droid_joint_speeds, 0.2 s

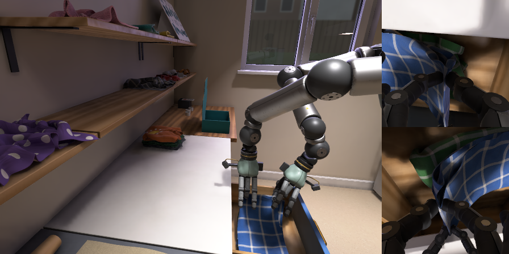R joints 78 4 -121 103 -58 -48 97, 451 30 751, 48 9 -87, -1 100 10, 0, tips 0 -16 144, 23 87 142, 0 1 146, -23 77 145. L joints 85 -3 -126 61 -61 12 -111, 563 31 752, -3 9 -100, 0 -100 -9, 0, tips 0 8 144, 23 -77 145, 0 -9 145, -23 -78 145. Torso joints 744. Base. Camera 649 798 1268, 17 -93 -32, -98 -18 2

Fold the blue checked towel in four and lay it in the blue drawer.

[-0.02, 0.16, -0.11, 0.04, 0.21, -0.02, -0.20, 1.00, 0.000, 0.000, 0.000, 0.000, 0.000, 0.000, 0.000, 0.000, 0.000, 0.000, 0.000, 0.000, -0.12, -0.16, -0.01, -0.22, 0.08, 0.01, 0.00, 1.00, 0.000, 0.000, 0.000, 0.000, 0.000, 0.000, 0.000, 0.000, 0.000, 0.000, 0.000, 0.000, 0.000, 0.000, 0.000, 0.00]
